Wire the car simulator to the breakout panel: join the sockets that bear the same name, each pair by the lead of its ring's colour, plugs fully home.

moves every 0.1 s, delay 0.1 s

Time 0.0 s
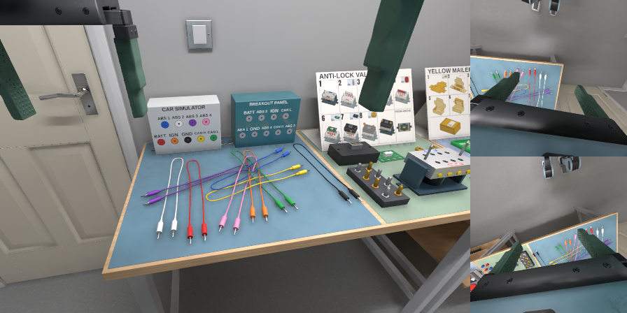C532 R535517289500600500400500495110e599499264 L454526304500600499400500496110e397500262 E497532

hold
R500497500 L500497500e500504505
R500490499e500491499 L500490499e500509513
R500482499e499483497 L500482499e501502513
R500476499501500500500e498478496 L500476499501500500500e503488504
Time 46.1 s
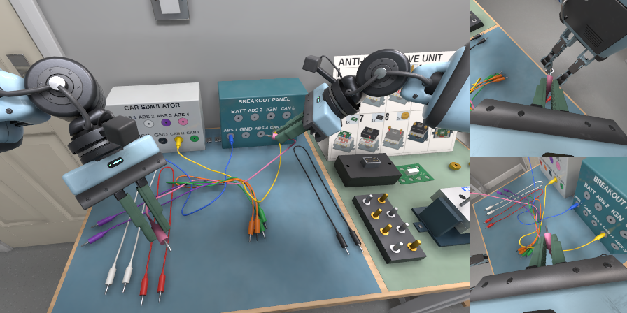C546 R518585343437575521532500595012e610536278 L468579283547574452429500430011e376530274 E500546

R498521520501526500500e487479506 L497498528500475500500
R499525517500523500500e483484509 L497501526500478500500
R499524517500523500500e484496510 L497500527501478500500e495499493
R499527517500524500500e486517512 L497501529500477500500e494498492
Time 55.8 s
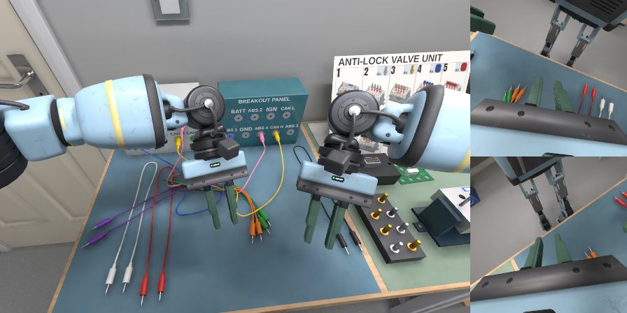C546 R529596285479574437405500531024e607550280 L491602296515574434402500478023e413547295 E500546

R500500500 L504534504500530500500
L502530505501521500500
R500500500 L501524504501512500500
L499517502
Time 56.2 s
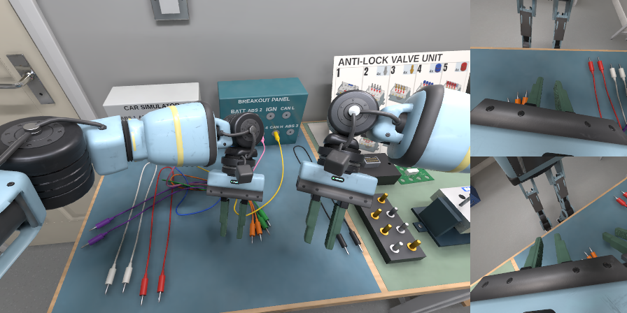C546 R529596285479574437405500531024e607550280 L493616297489574434402500517023e433556296 E500546

L500511501
L500506501501500500500
hold
hold
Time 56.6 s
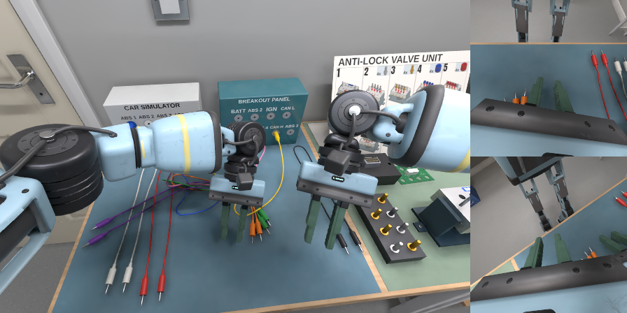C546 R529596286479574437405500531024e607550280 L493620297487574435402500520023e436558296 E500546

hold
B500499501
B504495504
B511487508
B518479513
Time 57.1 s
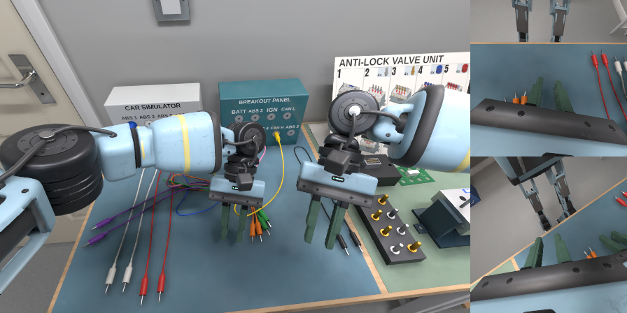C546 R529596286479575437405500532024e607550280 L493620298487575435402500520023e436559296 E500546

B523474518
B527470521
B528469521
B526471520
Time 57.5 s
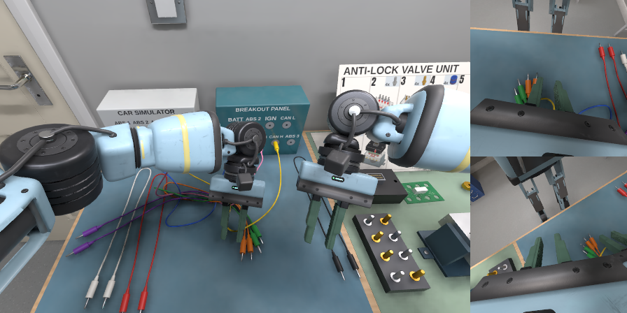C546 R529596286479574437405500532024e607550280 L493620297487575435402500520023e436558296 E500546

B522474518
B517480514
B511487509
B505495504
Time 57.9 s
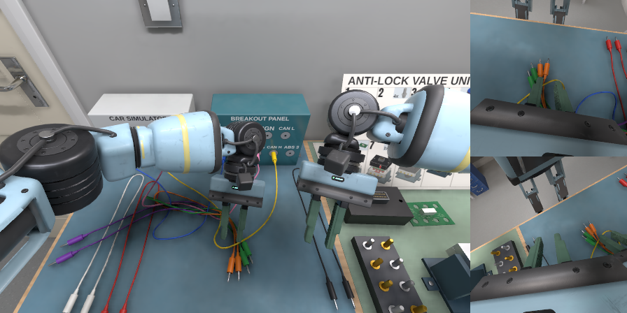C546 R529596285479574437405500531024e606550278 L493620297487574435402500520023e435558295 E500546

hold
hold
hold
hold
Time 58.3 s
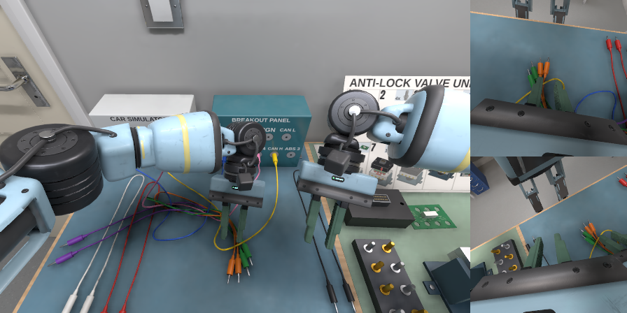C546 R529596286479574437405500532024e608550280 L493620297487575435402500520023e436558296 E500546

hold
hold
hold
L500500495500500500490
L499500490
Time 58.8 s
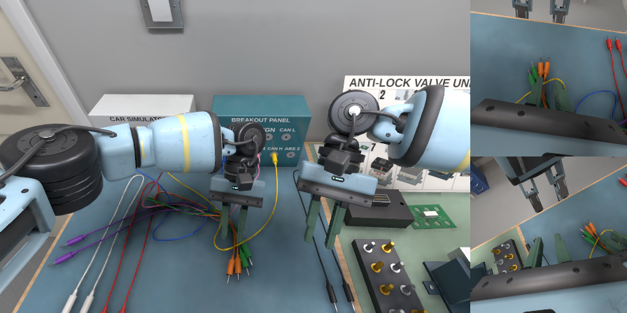C546 R529596286479574437405500532024e607550280 L493620297487575435402500520023e436558296 E500546

L498500482
L498500476500499500500
L498502472
L498505472
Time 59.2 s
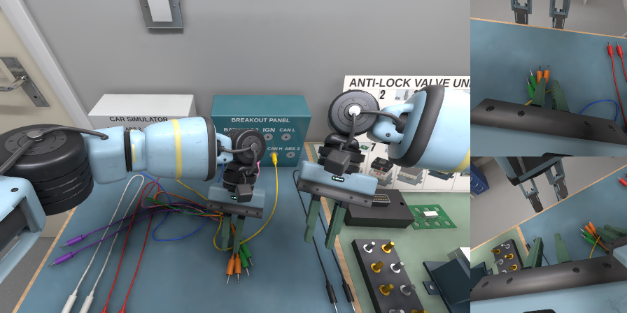C546 R529596286479574437405500532024e607550280 L492620290487575435402500519013e431559296 E500546

L498510475
L498514479
L499515487
L500515494
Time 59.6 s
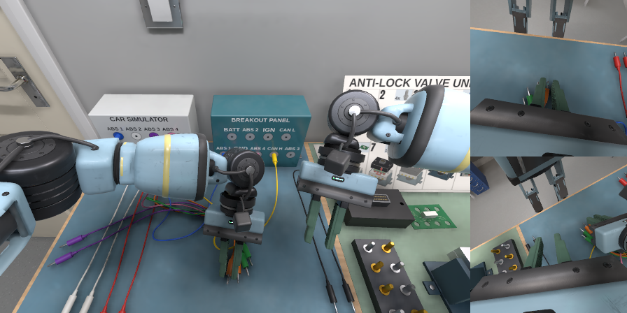C546 R529596286479574437405500532024e607550280 L491624279487575435402500519013e427561295 E500546

L500511499e501503499
L500507500e501500500
hold
hold
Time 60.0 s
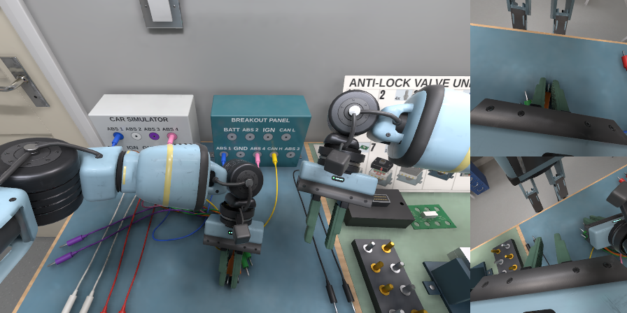C546 R529596286479574437405500532024e607550280 L491629278488575435402500519013e427563295 E500546

hold
L500501500500499500487
hold
L500501500500500500500
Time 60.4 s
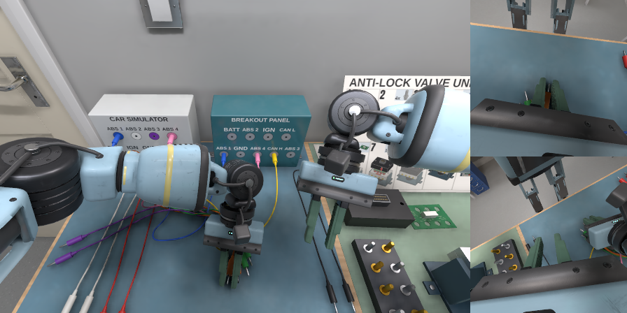C546 R529596286479574437405500532024e607550280 L491629278488574434402500518004e427563295 E500546

hold
hold
L500501500
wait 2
L498499500
L496498501
